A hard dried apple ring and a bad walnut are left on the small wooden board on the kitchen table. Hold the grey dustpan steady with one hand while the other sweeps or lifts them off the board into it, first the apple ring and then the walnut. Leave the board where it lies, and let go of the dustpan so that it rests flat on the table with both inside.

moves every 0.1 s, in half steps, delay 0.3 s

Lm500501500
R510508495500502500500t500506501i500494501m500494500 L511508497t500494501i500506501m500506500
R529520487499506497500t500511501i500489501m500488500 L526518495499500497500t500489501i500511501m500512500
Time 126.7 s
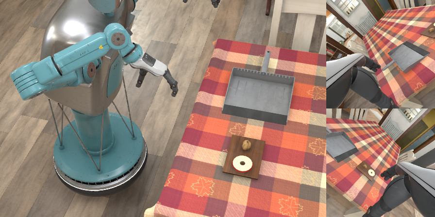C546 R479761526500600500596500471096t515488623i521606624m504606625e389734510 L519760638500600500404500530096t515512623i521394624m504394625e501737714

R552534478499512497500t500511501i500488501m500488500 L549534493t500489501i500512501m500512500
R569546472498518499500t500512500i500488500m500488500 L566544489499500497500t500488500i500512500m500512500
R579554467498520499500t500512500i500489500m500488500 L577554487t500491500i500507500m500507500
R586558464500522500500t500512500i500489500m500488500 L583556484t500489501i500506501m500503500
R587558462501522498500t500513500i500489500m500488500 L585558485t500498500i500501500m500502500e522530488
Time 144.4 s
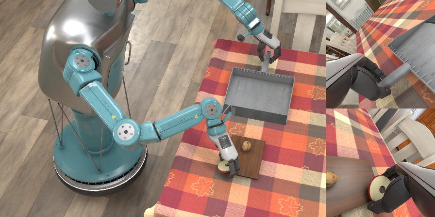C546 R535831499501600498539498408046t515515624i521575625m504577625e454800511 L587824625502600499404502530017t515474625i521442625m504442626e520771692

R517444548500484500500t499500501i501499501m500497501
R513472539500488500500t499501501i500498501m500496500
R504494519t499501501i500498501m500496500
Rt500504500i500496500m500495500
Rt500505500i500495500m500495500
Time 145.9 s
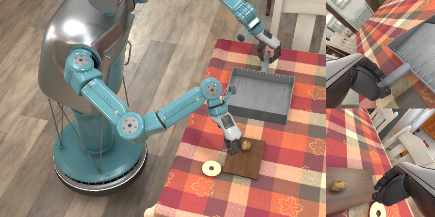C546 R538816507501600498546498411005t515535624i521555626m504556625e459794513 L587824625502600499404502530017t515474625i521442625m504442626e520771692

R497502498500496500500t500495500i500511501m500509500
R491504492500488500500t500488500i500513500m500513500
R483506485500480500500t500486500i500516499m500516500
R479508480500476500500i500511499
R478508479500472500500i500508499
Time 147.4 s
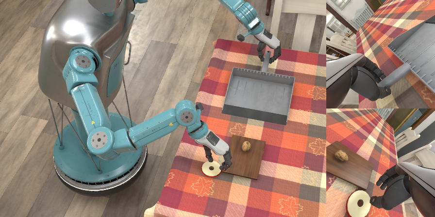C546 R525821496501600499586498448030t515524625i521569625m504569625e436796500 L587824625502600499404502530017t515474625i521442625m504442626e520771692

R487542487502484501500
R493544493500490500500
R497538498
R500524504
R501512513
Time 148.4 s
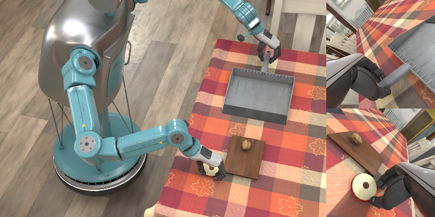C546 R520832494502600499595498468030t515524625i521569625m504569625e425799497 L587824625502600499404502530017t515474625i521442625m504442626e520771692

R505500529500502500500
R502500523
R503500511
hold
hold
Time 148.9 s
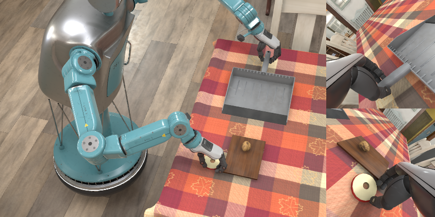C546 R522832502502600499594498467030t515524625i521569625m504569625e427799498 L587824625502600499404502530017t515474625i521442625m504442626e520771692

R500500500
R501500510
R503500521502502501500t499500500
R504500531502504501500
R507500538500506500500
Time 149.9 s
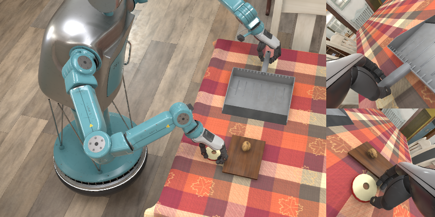C546 R524832512501600500593499463030t515524625i521569625m504569625e431801500 L587824625502600499404502530017t515474625i521442625m504442626e520771692

R514500556500518500500
R516502557500524500500
R516502557500526500500
R517500556500530500500e557506540
R521500553500530500500
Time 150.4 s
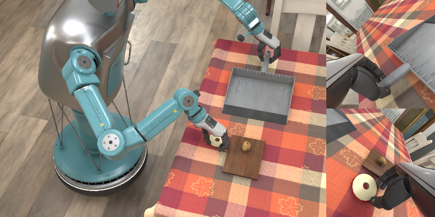C546 R527832526501600499586499450030t515524625i521569625m504569625e441805505 L587824625502600500404502530017t515474625i521442625m504442626e520771692

R525500551500526500500
R524500548500518500500
R527500543500510500500
R529500540 Lt501484496i500508498m500505498
R530500535500498500500
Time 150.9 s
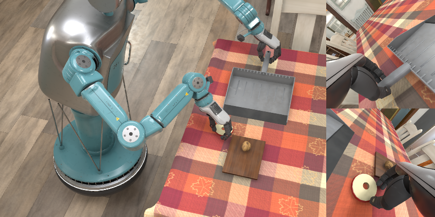C546 R532832540501600499571499430030t515524625i521570625m504569625e456808516 L587824625502600499404502530017t515474625i521442625m504442626e520771692

R528500534498492499500
R528500531498490499500
R526500530500490500500
R524500529500492500500
R521500530500492500500
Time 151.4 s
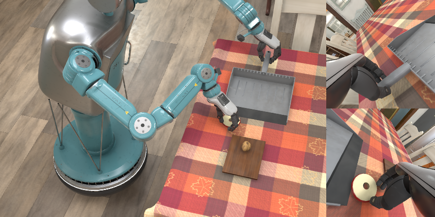C546 R540832550501600499572498430030t515524625i521570625m504569625e465807526 L587824625502600499404502530017t515474625i522442626m504441626e520771692

R521502527500492500500
R520500529501492498500e515490514
R521498530501492498500
R521496530500492500500
R521496530500490500500 Lt501485496i499509497
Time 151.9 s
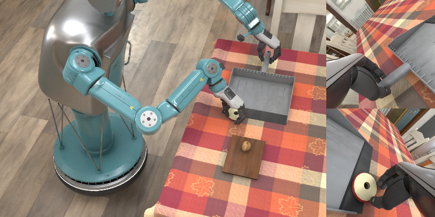C546 R546832557501600499577499436030t515524625i521570625m504569625e469806531 L587824625502600499404502530017t515474625i522442626m504441626e520771692

R519494531500490500500
R519494531500492500500
R519494531500492500500
R519496531501492498500
R517498529501492498500
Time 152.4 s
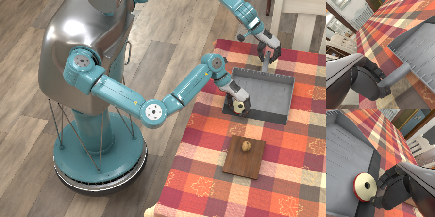C546 R551831565501600499581499442030t515524625i521570625m504569625e474803537 L587824625502600499404502530017t515474625i521442626m504441626e520771693

R516500531500492500500
R517502529500492500500
R515504528500494500500
R512506526500496500500
R510506522
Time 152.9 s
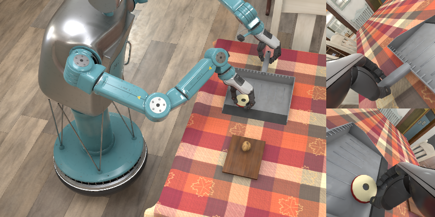C546 R556831573501600499585499448030t515524625i521570625m504569625e477802543 L587824625502600499404502530017t515474625i521442626m504441626e520771693

R507506519
hold
hold
hold
hold
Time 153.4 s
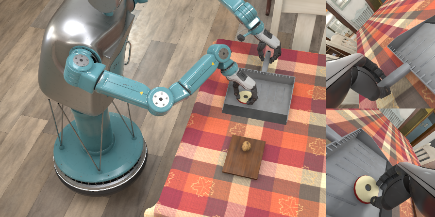C546 R558831579501600499587499450030t514525624i521570625m504569625e479801548 L587824626502600500404502529017t515473625i521442626m504441626e520771693

Rt502499500
R500502500t502496500i500503500m500503500
R500482500t502489500i500508500m500509500
R500456500t502482500i500515500m500514500
R500430488499498497500t500481500i500517500m500517500e507462488
R498424473498496499500t499485500i500516500m500516500
R496438446500492500500
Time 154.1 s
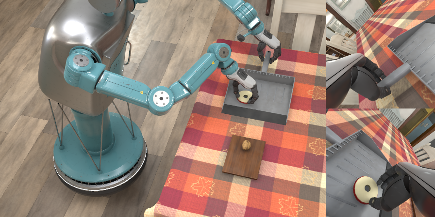C546 R558828579501600499587499450041t516519624i521575625m504575625e480800549 L587824625502600499404502530017t515473625i521442626m504441626e520771693

R493462425502488501500
R493484409500486500500
R494496404500486500500
R494502404500486500500
R494504400500486500500e462500436
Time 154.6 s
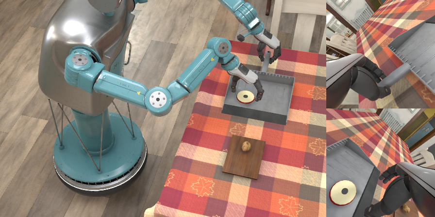C546 R557814567501600500590498456077t515501624i521593625m504593626e479793541 L587824625502600499404502530017t515473625i521442626m504441626e520771692

R493504399500484500500
R494502397500484500500
R493504401500486500500
R493504409500488500500
R494504423500488500500
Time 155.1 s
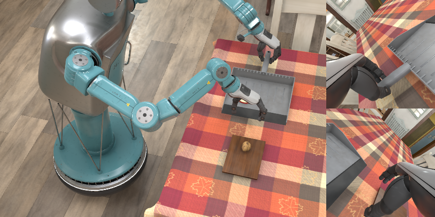C546 R556814541502600500595498469077t515500624i521593625m504593626e470794525 L587824625502600499404502530017t515473625i521442626m504441626e520771693

R495502440500490500500
R498502466
hold
hold
hold
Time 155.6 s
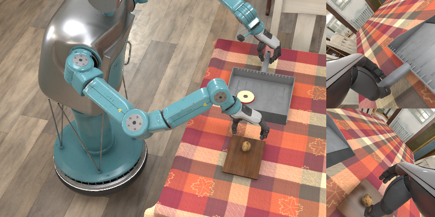C546 R554815521502600500598498479077t515500624i521593625m504593626e463793516 L587824625502600499404502530017t515473625i521442626m504441626e520771693

hold
hold
R501500503
Lt502485496i499510496
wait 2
R498520499t500505500i500495500m500495500
R498540499
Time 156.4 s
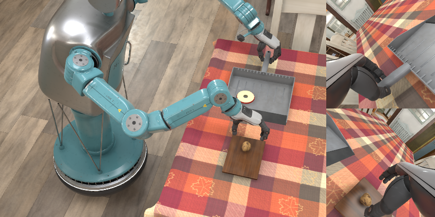C546 R554815521502600500598498479077t515500624i521593625m504593626e463793516 L587824625502600499404502530017t515474625i521442626m504441626e520771693

R497554498t500505500i500495500
R497554498t500505500i500495500m500495500
R498548499t500505500i500495500m500495500
R500536500t500505500i500495500m500495500
R500520500t500504500i500495500m500495500
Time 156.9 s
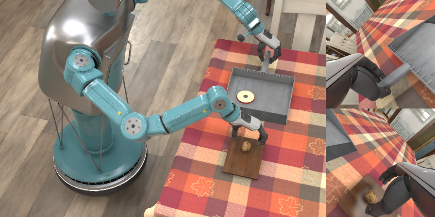C546 R554823521502600499598498479068t515505624i521588625m504588626e461797516 L587824625502600499405502530017t515474625i521442626m504441626e520771692

Rt500504500i500495500m500495500
Rt500504500i500495500m500495500
Rt500504500i500495500m500495500
Rt500504500i500495500m500494500
Rt500504500i500495500m500494500
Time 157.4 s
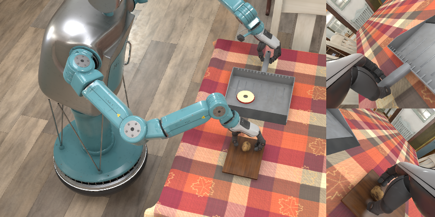C546 R554829521502600500598498479053t515512624i521580625m504580626e460800516 L587824625502600499405502530017t515474625i521442626m504441626e520771693

Rt500504500i500495500m500494500
Rt500504500i500495500m500494500
Rt500504500i500495500m500494500
Rt500504500i500495500m500494500
Rt500504500i500495500m500494500
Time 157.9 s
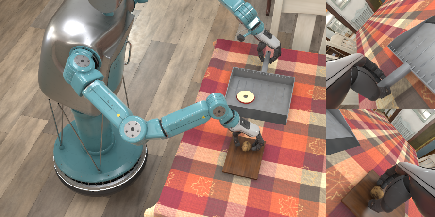C546 R554829521502600500598498479040t515517624i521572625m504572626e460800516 L587824625502600499405502530017t515474625i521442626m504441626e520771692

Rt500505500i500495500m500494500
Rt500505500i500495500m500494500
Rt499500500i500495500m500497500
Rt500504499i500498499m500498499
Rt500508498i500497498m500498498
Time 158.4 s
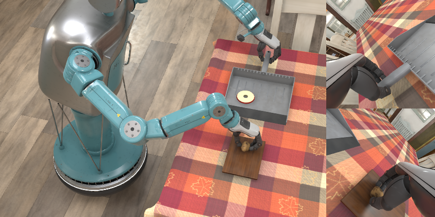C546 R554829521502600500598498479027t515523625i521565626m504563626e460800516 L587824625502600499405502530017t515474625i521442626m504441626e520771692

Rt501513497i500495498m500497498
hold
Ri500494499m500496499
hold
R500496500
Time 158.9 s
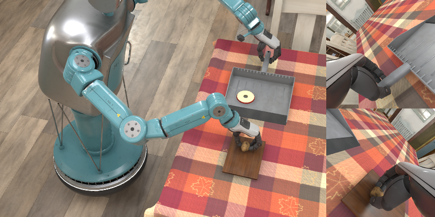C546 R554829521502600500598498479024t515524624i521564625m504562625e460800516 L587824625502600499405502530017t515474625i521442626m504441626e520771692

R502488501t500509498i499495498
R505472508t500507499i499496499
R509460520
R520462543500498500500e528474520
R532474565m500497499e538476533
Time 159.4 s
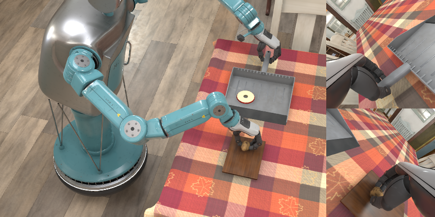C546 R554828521502600500598498479023t515524624i521563625m504562626e460800516 L587824625502600499405502530017t515474625i521442626m504441626e520771692

R539488581500496500500
R541498585500496500500
R544502589500496500500
R544502591500496500500
R545502594500496500500
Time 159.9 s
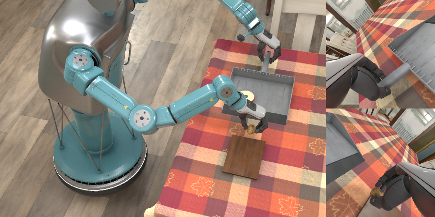C546 R561821536501600500598499481024t515524624i521563625m504562626e468795522 L587824625502600499404502530017t515474625i521442626m504441626e520771692

R545502594498496499500
R545504594499496497500
R543508590501496498500t500509498i500495498
R536522574t500510498i500494498m501496498e523470576
R526534556498498499500e517476560
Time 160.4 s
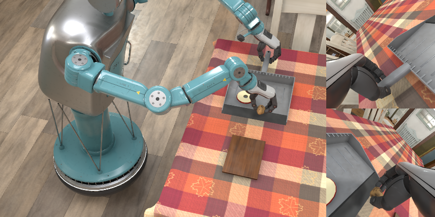C546 R573822559501600499599499485023t515524624i521563625m504562626e479791541 L587824625502600499404502530017t515474625i521442626m504441626e520771692

R517538529e508488536
R509534513e502500515
R503522502
hold
hold
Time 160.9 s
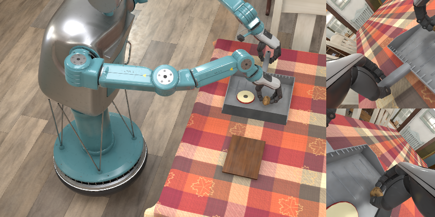C546 R580829574501600499599499486023t515524624i521563625m505562625e485785559 L587824625502600499405502530017t515474625i521442626m504441626e520771692

hold
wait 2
R500502500t501508499i500496499m500497499
R500506500t500503500i500499500m500499500
Rt500499500i500501500m500501500
Rt500499500i500501500
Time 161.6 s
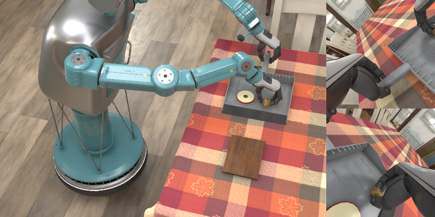C546 R580831575502600499599498486023t515524624i521563625m505562625e485786559 L587824625502600499404502530017t515474625i521442626m504441626e520771692

Rt500498500i500502500m500502500
Rt500498500i500502500m500503500
Rt500494500i500507500m500508500
R500496500t500490500i500513500m500515500
R500482500t500490500i500514500m500515500e501482494
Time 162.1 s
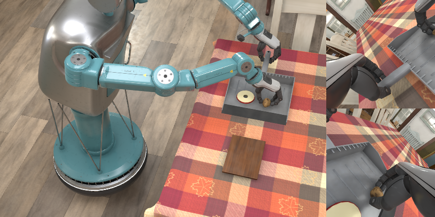C546 R580831575502600499599498486027t515522625i521565625m504564626e485786559 L587824625502600499404502530017t515474625i521442626m504441626e520771692

R500464500t500494500e503470492
R499446497t500498500e503460492
R499436494e501454491
R494436487e498456480
R487442480
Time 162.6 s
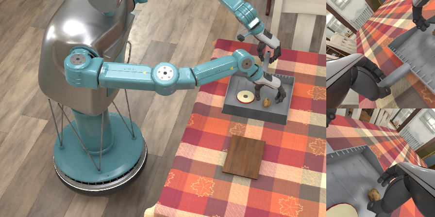C546 R580827575502600499599498486054t515512625i522580625m504581626e485783558 L587824625502600499405502530017t515474625i521442626m504441626e520771692

R485454474502500501500
R487468475
R492482486
hold
hold
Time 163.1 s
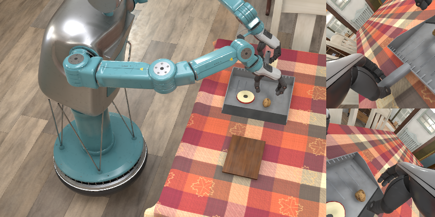C546 R578812570502600500599498486054t515512625i522581625m504581626e484774552 L587824625502600499405502530017t515474625i521442626m504441626e520771693

hold
R491496487 Lt501492498i500505499m501503499
R484488476500502500500 Lt501500500i500501500m500501500
R476482464 Lt500501500i500499500m500499500
R470476458500502500500 Lt500501500i500498500m500498500
R464472449500504500500 Lt500501500i500497500m500497500
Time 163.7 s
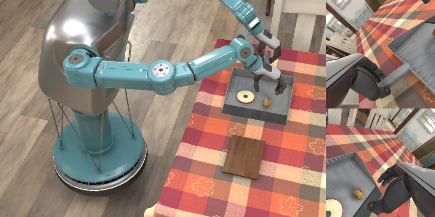C546 R576810569502600500599498487054t515512625i522581625m504581626e483773548 L587824625502600499405502530018t515474625i521442626m504441626e520771692

R459470444e469484436 Lt500502500i500497500m500497500
R457468440499504502500 Lt500507499i500489499m500489499
R457468440501506503500 L500498500t500511499i500485499m500485499
R459470444 L500482500t500514500i500481500m500481500
R462472448500504500500 L500462500t500512500i500485500m500485500
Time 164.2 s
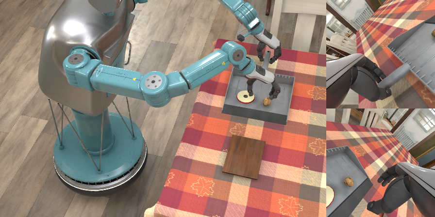C546 R568804557502600500599498484054t515512625i522581625m504581626e477771533 L587824625502600499404502530023t515477625i521439626m504438626e520771692

R466474453 L499442502t500506500
R470476458500502500500 L499432502t500501500
R476480466502502501500 L495430504
R481484474 L489430507
R489492484499502502500 L480432513e489460517
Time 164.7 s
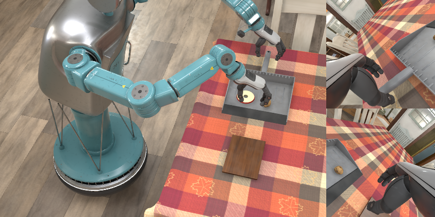C546 R558796543502600499598498480054t515512625i522581625m504581626e468769520 L587817625502600499404502530060t515492624i521417625m504417625e520768693

L477438518e489462521
L477448518
L480462513
L489478507
hold
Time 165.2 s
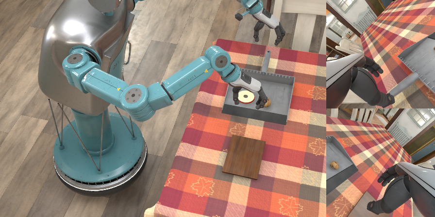C546 R554793537502600499598498479054t515512625i522581625m504581626e465768517 L583799628502600499404502530061t515491624i521416625m504415625e518759696

hold
L500500500
hold
hold
hold
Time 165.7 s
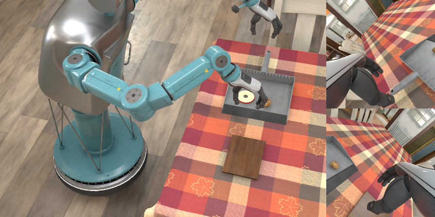C546 R554793537501600499598499479054t515512625i522581625m504581626e465768517 L581794630502600499404502530061t515491624i521416625m504415625e517757698

hold
hold
hold
hold
hold
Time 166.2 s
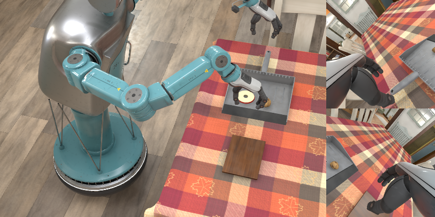C546 R554793537501600499598498479054t515512625i522581625m504581626e465768517 L581794630502600499404502530061t515491624i521416625m504415625e517757698

hold
hold
hold
hold
hold
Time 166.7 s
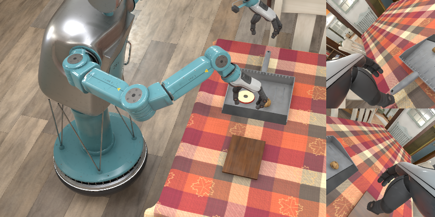C546 R554793537501600499598498479054t515512625i522581625m504581626e465768517 L581794630502600499404502530061t515491624i521416625m504415625e517757698

done
